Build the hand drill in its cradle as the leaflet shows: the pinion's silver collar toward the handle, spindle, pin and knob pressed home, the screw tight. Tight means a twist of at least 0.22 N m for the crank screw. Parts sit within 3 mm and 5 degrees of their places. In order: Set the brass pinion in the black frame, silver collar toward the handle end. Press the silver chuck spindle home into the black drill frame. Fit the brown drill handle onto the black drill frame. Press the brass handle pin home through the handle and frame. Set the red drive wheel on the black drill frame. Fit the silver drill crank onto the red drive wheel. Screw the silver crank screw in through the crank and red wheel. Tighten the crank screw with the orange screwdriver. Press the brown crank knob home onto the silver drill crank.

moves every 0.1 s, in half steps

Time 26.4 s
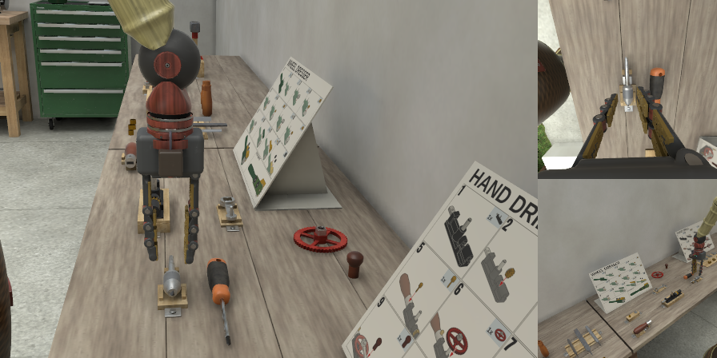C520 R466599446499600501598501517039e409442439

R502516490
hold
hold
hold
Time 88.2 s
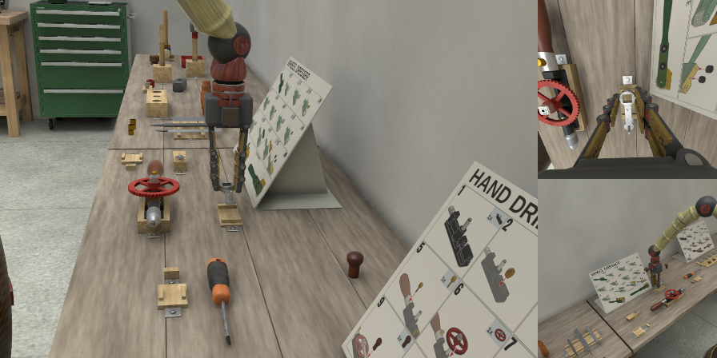C520 R481600530500600500598500518030e421461482

R467418492
R440420484
R401446473502500501500
R374476467
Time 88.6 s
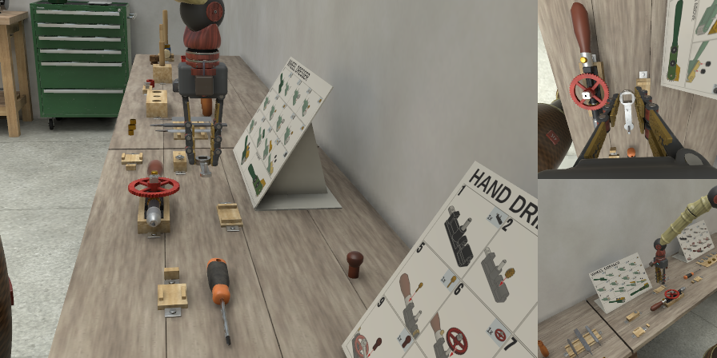C520 R465587526501600501598499518030e408448475

R376500466
R399508472
R434512481
R460510487
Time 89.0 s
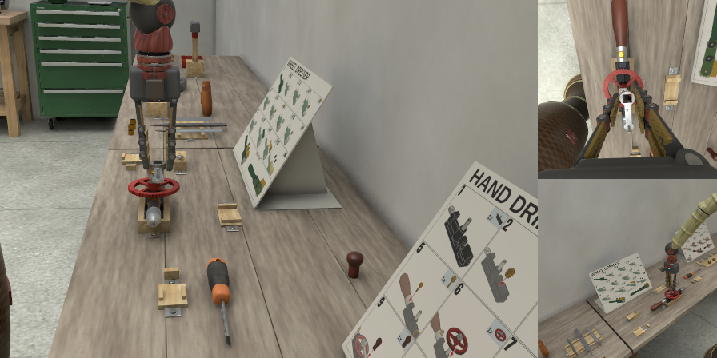C520 R446589521501600501598499518030e397443470

R481502493
hold
hold
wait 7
R498500499
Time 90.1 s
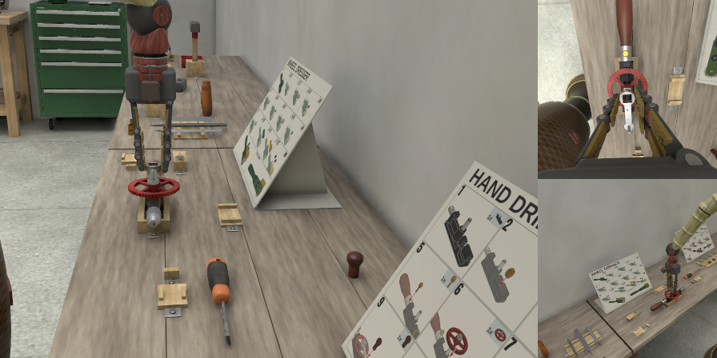C520 R445589521500600501598500518030e396442470

R499502502
R499504502
R499504502
R498504499499502502500
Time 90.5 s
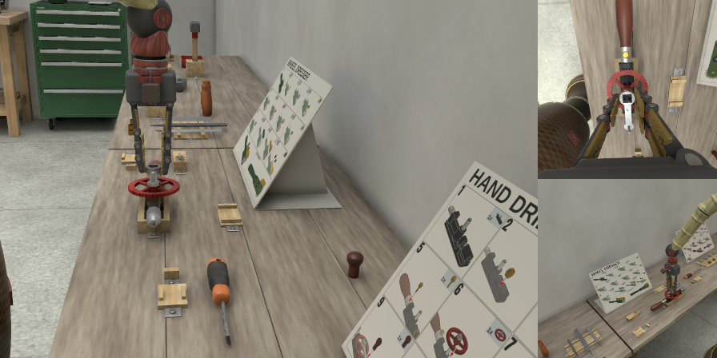C520 R445590521500600501598500518030e397443471

R498504499
R500504500
R498504499
R499502497
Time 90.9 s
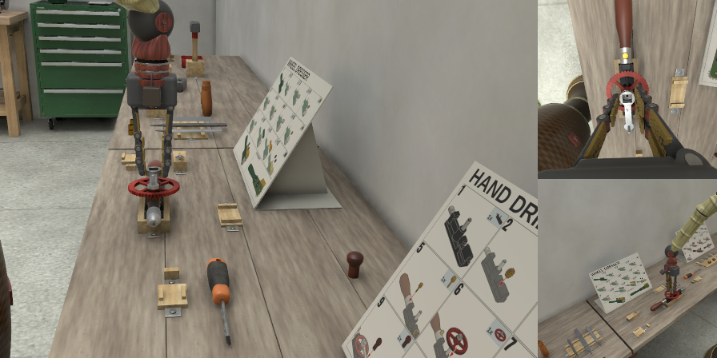C520 R445592522499600500599501517030e398444472

R499502497
R499500497
R499500497
R499502497
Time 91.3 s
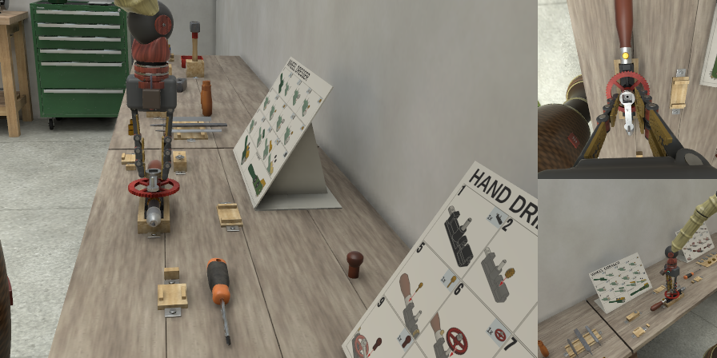C520 R445593522499600500599501517030e398445472

R500504496
R499496497
hold
hold
